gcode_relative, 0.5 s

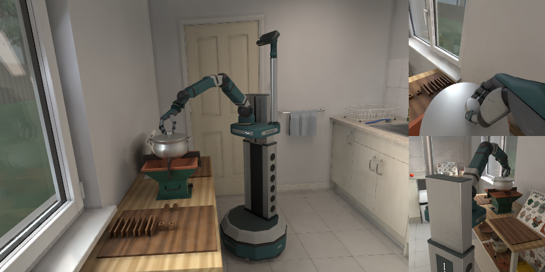R 794 98 369, 17 39 -91, 91 -41 0, 24, tips 15 27 124, 22 66 125, 4 65 124. Base. Camera 1502 1347 668, -59 -77 -23, -78 62 -6

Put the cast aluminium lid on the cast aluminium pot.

G91 G1 X0.5 Y0.1 Z-1.3 A0.0 B0.0 C0.0 S52.7
M100 (thumb) -3.4 -48.0 11.2
M100 (index) 1.0 37.3 7.4
M100 (middle) -0.6 25.4 3.3
